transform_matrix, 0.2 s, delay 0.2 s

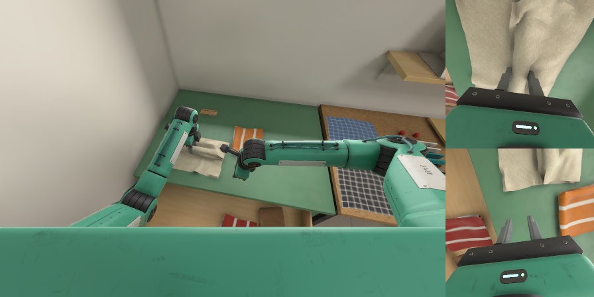R 462 -58 853, 18 20 -96, 96 -23 14, 34. L 613 148 807, -5 1 -100, 97 -24 -5, 36. Base. Head 0 55. Camera 127 -1 1504, 57 0 -82, 0 -100 0
right matrix: 0.196 0.963 0.184 0.462 0.951 -0.232 0.204 -0.058 0.239 0.135 -0.962 0.853; gripper: 0.034
left matrix: 0.237 0.970 -0.054 0.613 0.971 -0.237 0.009 0.148 -0.004 -0.055 -0.998 0.807; gripper: 0.036
base: 0.000 0.000 0.000
head: 0.000 0.961

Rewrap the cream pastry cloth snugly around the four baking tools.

left matrix: 0.238 0.971 -0.012 0.612 0.971 -0.238 -0.001 0.147 -0.004 -0.011 -1.000 0.812; gripper: 0.031
